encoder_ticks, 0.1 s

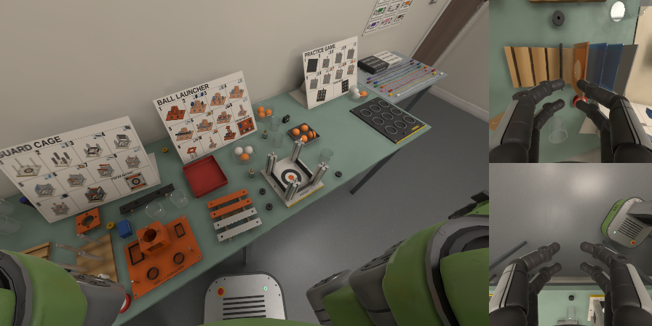R joints 70 -6 95 27 113 156 -76, 228 -612 191, 0 0 -100, -47 88 0, 29, tips 19 -23 146, 18 23 147, -18 23 147, -18 -23 147. L joints 74 28 50 28 51 -151 4, 176 707 135, -22 -8 -97, -92 -32 24, 17, tips 19 16 146, 18 -17 146, -18 -17 147, -18 17 147. Torso joints 712. Base. Camera 103 -5 729, 58 -4 -81, -6 -100 0
2850,1975,3126,2360,3330,3828,1186,29,19,-23,146,18,23,147,-18,23,147,-18,-23,147,2891,2362,2620,2371,2627,325,2092,17,19,16,146,18,-17,146,-18,-17,147,-18,17,147,712,0,0,2048

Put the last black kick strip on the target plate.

2851,1975,3126,2361,3331,3827,1185,30,18,-23,147,18,23,147,-18,23,146,-18,-23,147,2866,2438,2470,2372,2516,387,2054,17,19,16,146,18,-17,146,-18,-16,147,-18,17,146,712,0,0,2048
